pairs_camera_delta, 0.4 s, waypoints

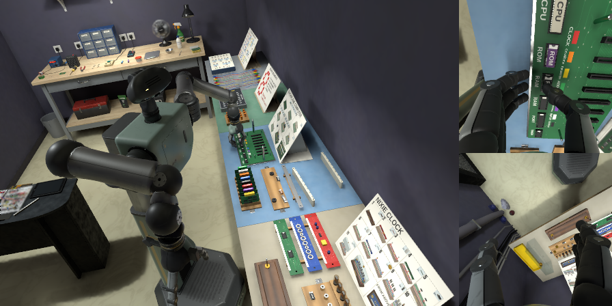R -113 325 832, 13 79 59, 34 -60 73, 126, tips 0 -75 145, 23 74 147, 0 74 147, -23 74 147. L 53 -65 2010, 14 79 60, 98 -19 2, 22, tips 0 21 145, 23 -19 146, 0 -19 147, -23 -18 146. Base. Camera 1188, -13 -79 -59

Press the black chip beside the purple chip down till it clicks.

R: position x=-1 y=+1 z=-1 | L: position x=+2 y=+13 z=+9 grip=+1 thumb thumb_x=+0 thumb_y=+1 thumb_z=+0 index index_x=+0 index_y=+0 index_z=+0 middle middle_x=+0 middle_y=-1 middle_z=+0 ring ring_x=+0 ring_y=+0 ring_z=+0 | base forward=+0 left=+0 turn_left=+0.0
